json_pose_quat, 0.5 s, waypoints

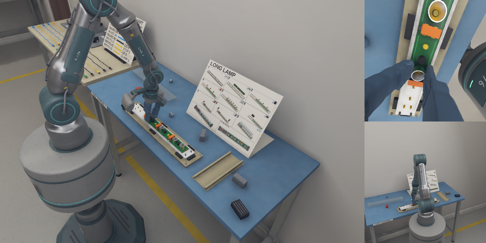R 388 -50 48, -11 11 -99, -99 6 12, 23. Base. Camera -175 -889 853, 53 56 -64, 73 -68 1
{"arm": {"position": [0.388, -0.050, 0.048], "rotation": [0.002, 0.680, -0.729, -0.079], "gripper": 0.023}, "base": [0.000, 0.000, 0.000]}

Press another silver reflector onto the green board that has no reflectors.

{"arm": {"position": [0.387, -0.051, 0.042], "rotation": [0.001, 0.680, -0.729, -0.079], "gripper": 0.000}}
